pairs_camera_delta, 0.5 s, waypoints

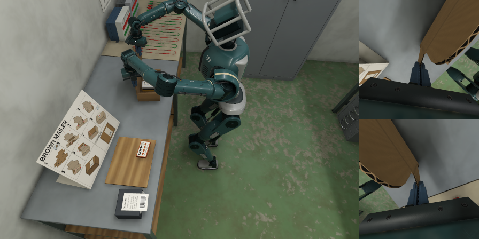R -266 -436 1440, -1 62 78, -95 -25 19, 2. L -262 -206 1271, -2 53 85, 95 -26 19, 2. Base. Camera 1965, 0 -58 -81

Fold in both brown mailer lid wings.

R: position x=+15 y=+8 z=-6 rotation rx=+0.5 ry=+14.0 rz=+19.8 grip=-2 | L: position x=+14 y=-8 z=+6 rotation rx=-0.2 ry=-14.1 rz=-19.8 grip=-1 | base forward=+0 left=+0 turn_left=+0.0
